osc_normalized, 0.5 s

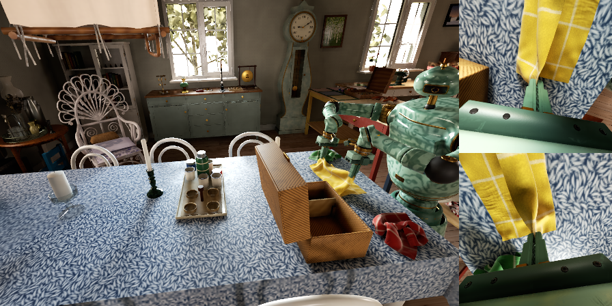R 533 -159 87, 13 1 -99, 99 7 13, 2. L 507 85 107, 13 0 -99, -99 -6 -13, 2. Base. Camera 1157 922 683, -6 -90 -44, -100 9 -3

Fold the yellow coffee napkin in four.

[-0.112, 0.000, -0.083, 0.014, -0.088, 0.012, 0.91, -0.143, 0.001, -0.114, 0.000, -0.081, 0.014, 1.00, 0.000, 0.000, 0.000]
